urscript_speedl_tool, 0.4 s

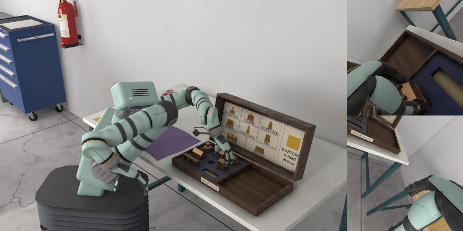R -160 768 1038, 0 100 0, 100 0 -10, 81, tips 13 -10 103, 18 89 104, 3 90 105. L 183 883 1377, 0 100 0, -65 0 76, 29, tips 12 -17 105, 18 -59 106, 3 -59 105. Base. Camera 953, -1 43 90, 100 3 0

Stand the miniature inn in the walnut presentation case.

speedl(in_tool([0.000, 0.000, 0.000, 0.00, 0.00, 0.00]), a=5) # right
rq_move(0) # right
set_thumb([0.000, 0.000, 0.000]) # right
set_index([0.000, 0.000, 0.000]) # right
set_middle([0.000, 0.000, 0.000]) # right
speedl(in_tool([-0.004, 0.004, 0.002, 0.00, 0.00, 0.00]), a=5) # left
rq_move(209) # left
set_thumb([0.000, 0.000, 0.000]) # left
set_index([0.000, 0.000, 0.000]) # left
set_middle([0.000, 0.000, 0.000]) # left
set_base([0.000, 0.000, 0.000])
